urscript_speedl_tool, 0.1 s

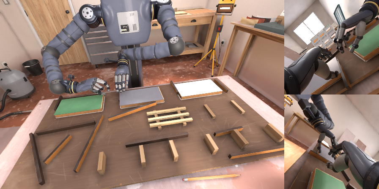R -225 409 553, 68 73 9, 72 -68 10, 24, tips 15 27 124, 24 67 125, 6 66 125, -10 40 66, -22 39 59. L -148 417 574, 0 87 -50, -1 50 87, 60, tips 16 -15 125, 21 -89 125, 4 -90 125, -12 -90 121, -27 -90 109. Base. Camera 482, -4 63 78, 100 6 0

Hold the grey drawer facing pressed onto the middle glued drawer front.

speedl(in_tool([-0.003, 0.003, 0.004, 0.00, 0.00, 0.00]), a=5) # right
rq_move(192) # right
set_thumb([0.000, 0.000, 0.000]) # right
set_index([0.000, 0.000, 0.000]) # right
set_middle([0.000, 0.000, 0.000]) # right
set_ring([0.000, 0.000, 0.000]) # right
set_little([0.000, 0.000, 0.000]) # right
speedl(in_tool([-0.079, -0.047, -0.088, -0.18, -0.02, 0.01]), a=5) # left
rq_move(87) # left
set_thumb([-0.003, 0.041, 0.002]) # left
set_index([0.000, 0.000, 0.000]) # left
set_middle([0.000, 0.000, 0.000]) # left
set_ring([0.000, 0.000, 0.000]) # left
set_little([0.000, 0.000, 0.000]) # left
set_base([0.000, 0.000, 0.00])
